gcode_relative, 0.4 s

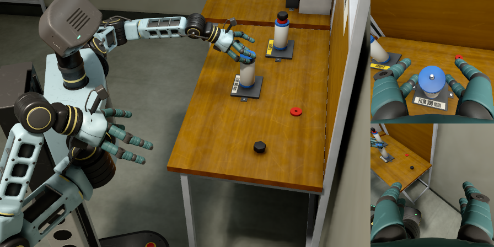R 181 -283 447, 77 15 -61, 27 -96 11, 112, tips 19 -66 131, 19 66 131, -19 66 131, -19 -66 131. L 624 348 168, 84 -20 -51, -23 -97 0, 82, tips 19 50 131, 19 -48 132, -19 -35 132, -19 34 132. Base. Camera 220 -1033 1156, 8 73 -68, 98 -17 -7

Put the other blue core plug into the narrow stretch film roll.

T1 G91 G1 X0.4 Y0.3 Z0.0
T2 G91 G1 X0.4 Y0.3 Z-0.2 A0.0 B0.0 C0.0 S99.7
T2 M100 (middle) 0.0 -20.9 -1.8
T2 M100 (ring) 0.0 20.8 -1.8
